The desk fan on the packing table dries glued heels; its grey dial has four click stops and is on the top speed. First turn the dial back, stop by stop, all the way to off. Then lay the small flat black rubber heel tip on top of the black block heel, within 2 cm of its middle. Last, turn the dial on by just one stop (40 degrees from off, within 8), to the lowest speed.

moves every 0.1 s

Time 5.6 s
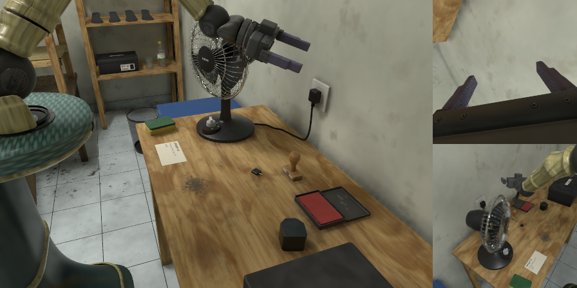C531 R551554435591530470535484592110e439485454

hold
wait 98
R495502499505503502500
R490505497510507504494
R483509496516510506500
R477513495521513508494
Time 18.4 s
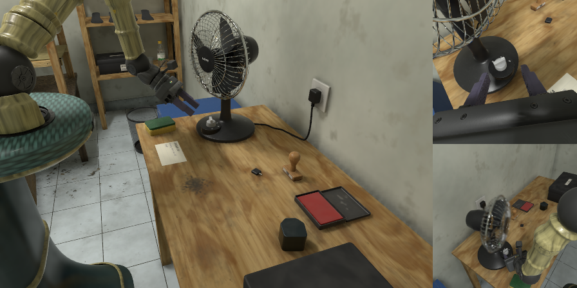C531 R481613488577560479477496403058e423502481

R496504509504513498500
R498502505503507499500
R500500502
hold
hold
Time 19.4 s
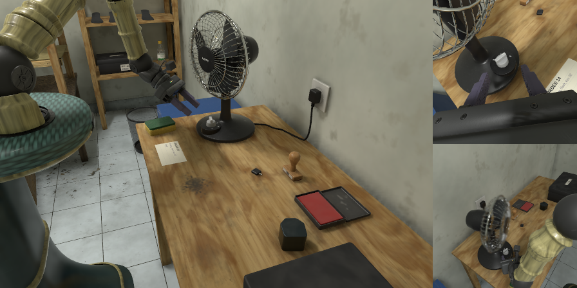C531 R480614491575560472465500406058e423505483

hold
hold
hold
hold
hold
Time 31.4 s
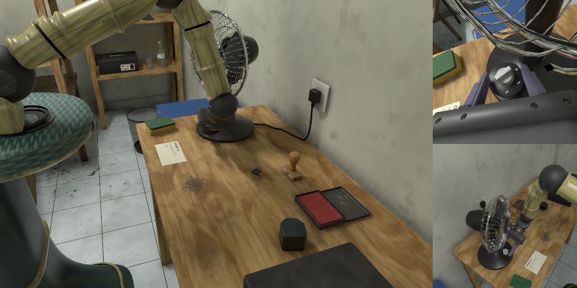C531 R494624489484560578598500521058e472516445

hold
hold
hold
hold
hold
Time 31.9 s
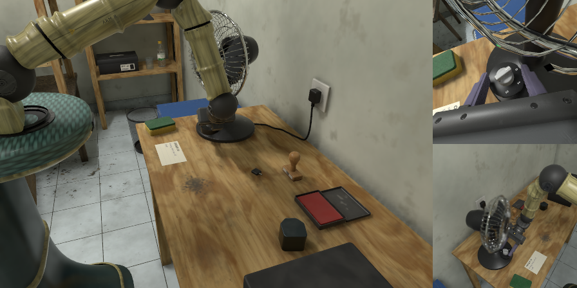C531 R494624489484560578598500521058e472516445

hold
hold
R502494492
R505488482500501500500
R511483473499508502500
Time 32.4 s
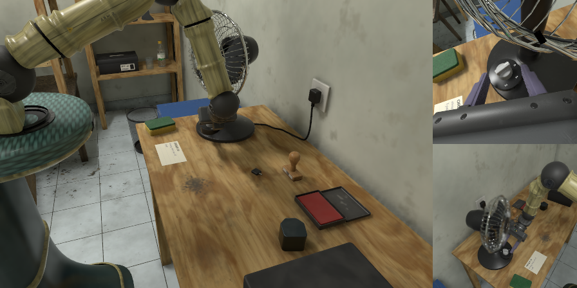C531 R496620484485561578598500518058e472514442

R516482468498515504500
R518485469497521505500
R518489471497525505494
R518492474496526505500
R517493476496526506500
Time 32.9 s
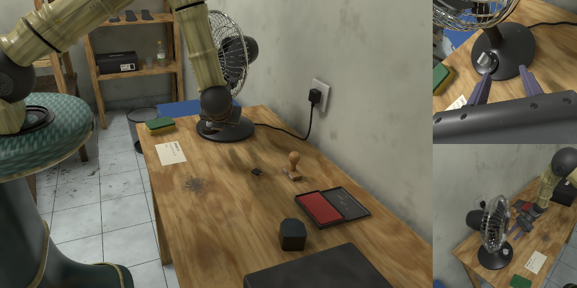C531 R506614468513565575596510475052e470504434

R516494477496526506500
R516496477496526505500
R516497478496526505500
R515497479496527506500
R514497480496527506500e489490508
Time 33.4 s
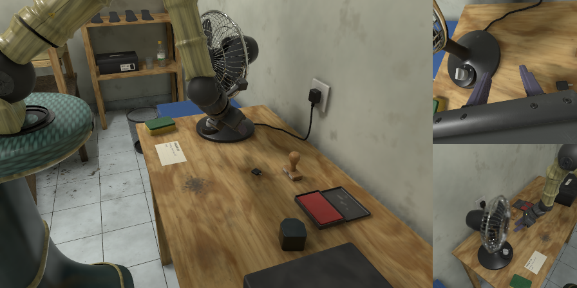C531 R514612456539573556570516430052e465497433

R513498479496526505500e490492510
R513499480496526505500e490494510
R513500480496527506500
R512500481496527506500
R511501481496526505500
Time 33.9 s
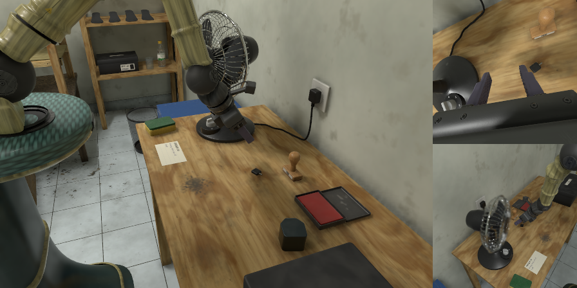C531 R521612445552581527525515404052e460493438

R510502482496526505500
R510502482496526505500
R509503483496526506500
R508504484496526506500
R507505485496526505500
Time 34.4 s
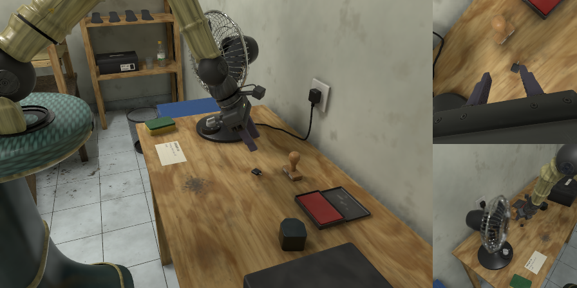C531 R526614435548588495474508404052e458494443

R505506487496526505500
R503507490497523505500
R502507493497518504500
R500506495498513503500
R499505497499508502500
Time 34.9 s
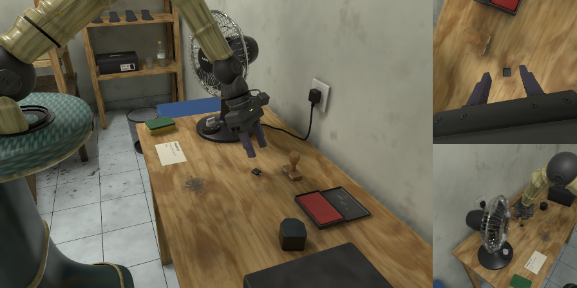C531 R528618431535590476442501418052e460501450

R500502499499504500500
hold
hold
hold
hold
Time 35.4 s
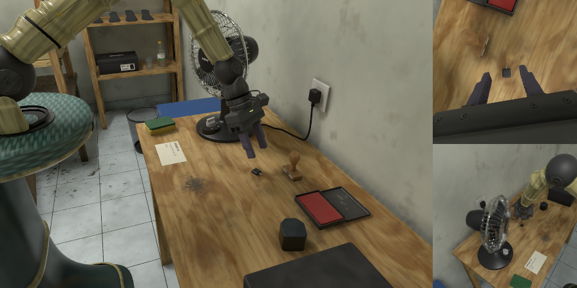C531 R528618431535590474440500420052e460503451

hold
R501509499500499501500
R503520499
R504525500500498500500
R502525501
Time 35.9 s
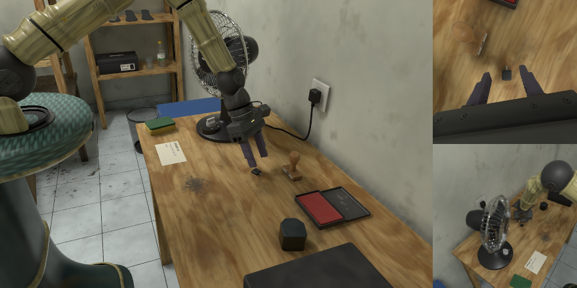C531 R529627431535590475442500418052e463508452

R501521500
R501517500
R501512500
R500508500
R500504500
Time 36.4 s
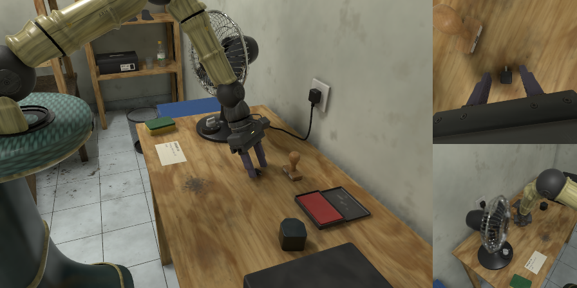C531 R529634431535590475442500418052e466515454

hold
hold
hold
R499499499500500500463
hold
R500500500
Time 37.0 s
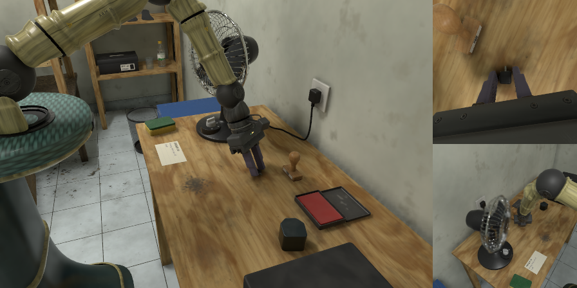C531 R529634431535590475442500418022e466516454

hold
hold
hold
R500496499
R500487498
R502476491500497500500
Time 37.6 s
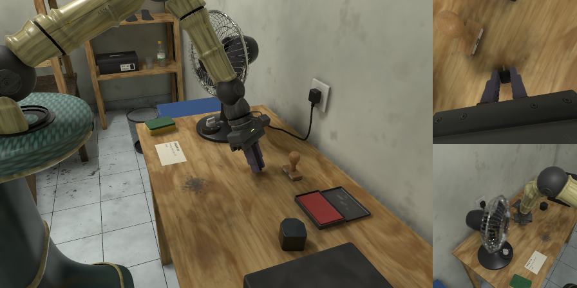C531 R529630430535590475443500418020e466513453

R504467481500492500500
R506466469500486501500
R507470459500481501500
R508477455501479500500
R508483455501480500500
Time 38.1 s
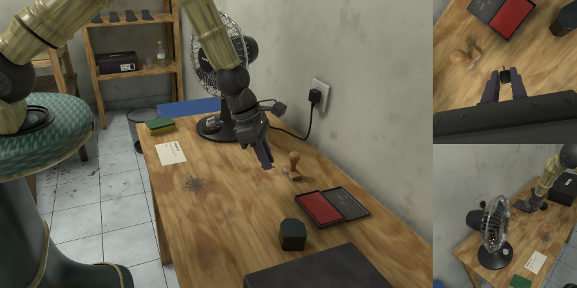C531 R533615410541590487471500404020e467497428

R508487456500481500500
R507491460500483500500
R506495463501484500500
R505497464501485500500
R506498463500485500500
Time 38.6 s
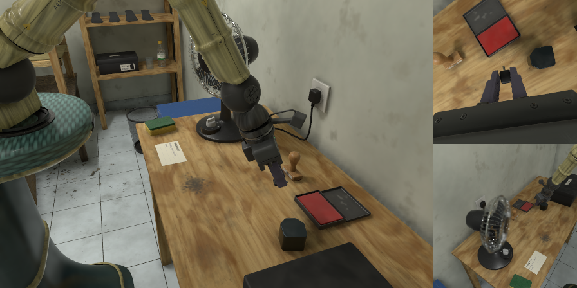C531 R537611389543590501503500400020e467493391

R506499462500485500500
R505500462501486500500e486518430
R505501464501487500500
R504502471500489500500
R503503480500492500500
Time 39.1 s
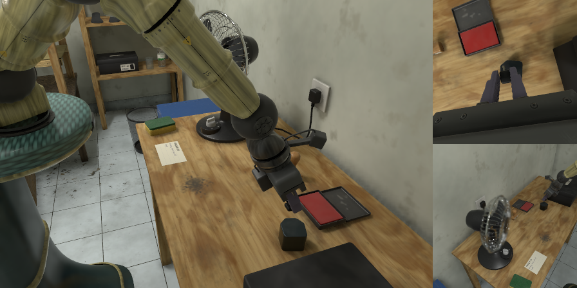C531 R539612371541590511526500404020e460503356

R502502489500496500500
R501501495
hold
hold
R502506502
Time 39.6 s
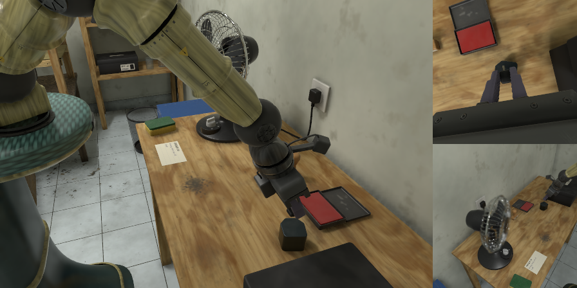C531 R540612369541590512528500404020e458506352

R504513503500499499500
R505517503
R504517502
R503515502
R501513501
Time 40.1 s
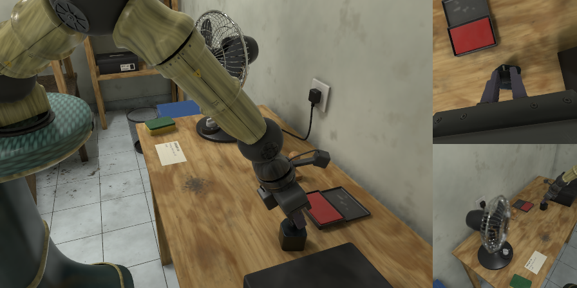C531 R542621370542590512529500404020e463512353

R501508500
R500505500
hold
R499503500
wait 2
R500500500
hold
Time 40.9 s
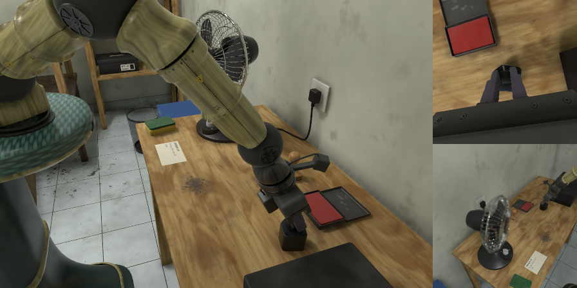C531 R542622370542590513529500404020e464513353

hold
hold
R500500500500500500511
hold
hold
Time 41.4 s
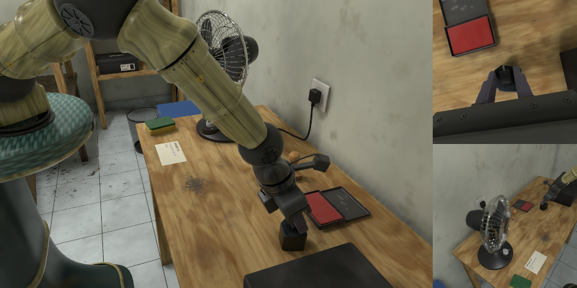C531 R542623370542590513529500404031e464513353

R499496500
R499492500500500500509
R496487507501499499500
R492483516501497499509
R485482531501494498500
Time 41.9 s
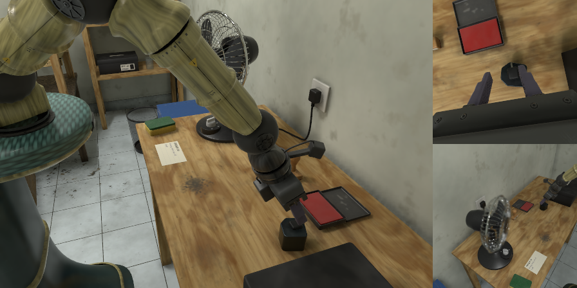C531 R540616375543589515532500405049e462508354

R477485545502491497509
R473489552503489497500
R473492554503489497500
R473494554503490497500
R473496555503490497500
